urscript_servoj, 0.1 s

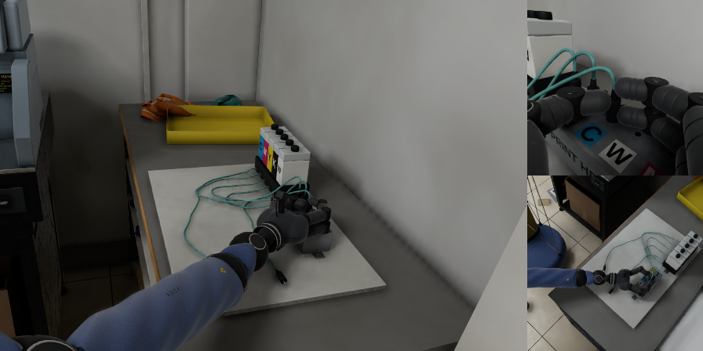R joints 54 19 -85 71 20 -6 149, 1036 158 86, 77 64 -5, 64 -77 2, 4, tips 0 -15 158, 15 9 160, -15 13 160. Torso joints 811. Base. Camera 599 -710 620, 31 85 -44, 95 -31 7
servoj([0.9348, 0.3341, -1.4786, 1.2363, 0.3474, -0.0974, 2.6091])
rq_move(249)
set_thumb([0.000, -0.015, 0.158])
set_index([0.015, 0.009, 0.160])
set_middle([-0.015, 0.013, 0.160])
set_torso([0.811])
set_base([0.000, 0.000, 0.0000])

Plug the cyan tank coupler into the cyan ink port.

servoj([0.9320, 0.3369, -1.4759, 1.2413, 0.3447, -0.0984, 2.6069])
rq_move(255)
set_thumb([0.000, -0.004, 0.151])
set_index([0.015, -0.001, 0.154])
set_middle([-0.015, 0.003, 0.155])
set_base([0.000, 0.000, 0.0001])
